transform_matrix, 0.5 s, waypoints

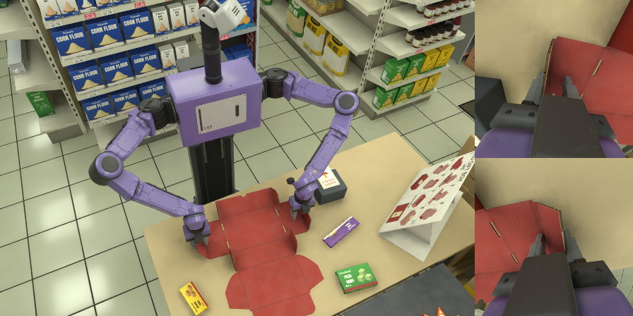R 426 -213 819, 0 0 -100, -6 -100 0, 40. L 450 211 820, -1 0 -100, -5 -100 0, 40. Base. Camera 1141 -296 2181, -60 21 -77, 35 94 -1
right matrix: 0.998 -0.056 0.000 0.426 -0.056 -0.998 0.001 -0.213 0.000 -0.001 -1.000 0.819; gripper: 0.040
left matrix: 0.999 -0.054 -0.007 0.450 -0.054 -0.999 -0.002 0.211 -0.007 0.002 -1.000 0.820; gripper: 0.040
base: 0.000 0.000 0.000

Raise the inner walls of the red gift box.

right matrix: 0.998 -0.056 -0.002 0.426 -0.056 -0.998 0.002 -0.212 -0.002 -0.002 -1.000 0.820; gripper: 0.028
left matrix: 0.999 -0.050 -0.005 0.450 -0.050 -0.999 0.003 0.210 -0.006 -0.003 -1.000 0.820; gripper: 0.028
